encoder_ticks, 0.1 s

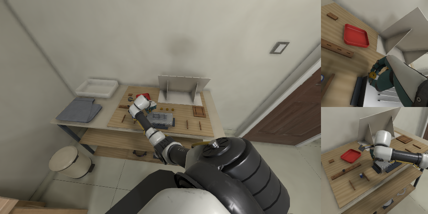R joints 29 4 70 -28 -79 59, 558 -348 80, 0 0 -100, 50 -87 -1, 16, tips 16 32 124, 23 63 125, 6 63 125, -10 41 61, -21 40 55. Torso joints 414. Base. Head -39 45. Camera 58 -54 719, 54 -44 -72, -63 -78 0
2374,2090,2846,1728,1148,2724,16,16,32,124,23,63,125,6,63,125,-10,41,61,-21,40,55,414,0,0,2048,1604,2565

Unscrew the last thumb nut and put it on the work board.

2313,2149,2959,1926,1237,2411,1,17,57,113,21,50,120,6,49,118,-10,41,58,-21,40,53,414,0,0,2048,1605,2564
